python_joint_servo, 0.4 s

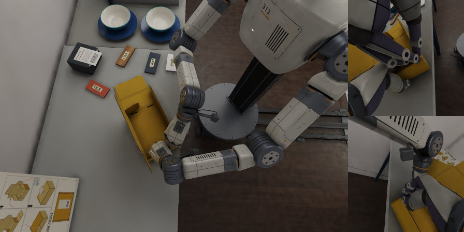R joints 39 6 -56 96 14 -73 33, 539 95 872, 10 6 -99, 87 48 12, 0, tips 16 40 121, 21 48 125, 5 48 123, -13 51 121, -27 53 109. L joints 49 15 -42 56 71 -79 -72, 606 89 797, 1 4 -100, 4 100 4, 4, tips 14 -42 122, 20 -61 123, 4 -63 123, -13 -64 121, -28 -64 109. Torso joints 709. Base. Camera 662 229 1728, -19 -26 -95, -83 55 1
right.servo_j([0.682, 0.113, -0.985, 1.670, 0.250, -1.282, 0.581])
right.gripper.move(0.000)
right.move_thumb(0.016, 0.040, 0.121)
right.move_index(0.021, 0.048, 0.125)
right.move_middle(0.005, 0.048, 0.123)
right.move_ring(-0.013, 0.051, 0.121)
right.move_little(-0.027, 0.053, 0.109)
left.servo_j([0.853, 0.257, -0.725, 0.973, 1.248, -1.383, -1.265])
left.gripper.move(0.004)
left.move_thumb(0.014, -0.042, 0.122)
left.move_index(0.020, -0.061, 0.123)
left.move_middle(0.004, -0.063, 0.123)
left.move_ring(-0.013, -0.064, 0.121)
left.move_little(-0.028, -0.064, 0.109)
torso.move(0.709)
base.move(0.000, 0.000, 0.000)

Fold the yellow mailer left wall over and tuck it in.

right.servo_j([0.670, 0.111, -0.992, 1.596, 0.245, -1.222, 0.572])
right.move_thumb(0.017, 0.055, 0.116)
right.move_index(0.019, 0.036, 0.120)
right.move_middle(0.004, 0.046, 0.122)
right.move_ring(-0.013, 0.047, 0.121)
right.move_little(-0.027, 0.049, 0.109)
left.servo_j([0.859, 0.235, -0.734, 0.912, 1.245, -1.375, -1.294])
left.gripper.move(0.000)
left.move_thumb(0.018, -0.066, 0.111)
left.move_index(0.020, -0.050, 0.120)
left.move_middle(0.004, -0.060, 0.122)
left.move_ring(-0.012, -0.061, 0.120)
left.move_little(-0.027, -0.063, 0.108)
torso.move(0.707)
